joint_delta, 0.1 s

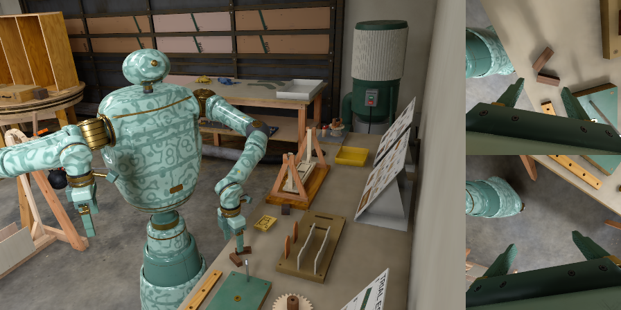R joints 110 82 -93 122 141 -123 18, 352 -385 306, 1 0 -100, 90 -43 1, 110. L joints 83 9 -105 77 107 -85 -3, 470 16 75, 0 1 -100, 99 -15 0, 74. Torso joints 405. Base. Camera 1302 -617 872, -72 57 -41, 64 76 -7

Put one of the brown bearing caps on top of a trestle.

L487477505450491505474500 B500500500
